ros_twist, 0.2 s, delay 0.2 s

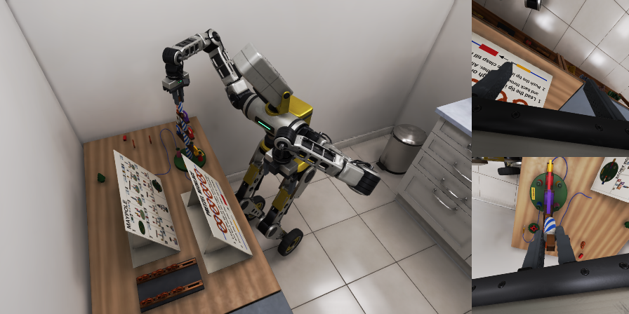R 340 -310 385, 1 -1 -100, 98 18 1, 18. L 299 260 314, 0 0 -100, 0 100 0, 110. Base. Camera 863 680 1147, -45 -53 -72, -75 66 -1

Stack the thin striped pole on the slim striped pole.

right_twist: {linear: {x: -0.001, y: -0.001, z: -0.022}, angular: {x: 0.00, y: 0.00, z: 0.00}}
right_gripper: {position: 0.000}
left_twist: {linear: {x: 0.000, y: 0.000, z: 0.000}, angular: {x: 0.00, y: 0.00, z: 0.00}}
left_gripper: {position: 0.110}
cmd_vel: {linear: {x: 0.000, y: 0.000}, angular: {z: 0.00}}
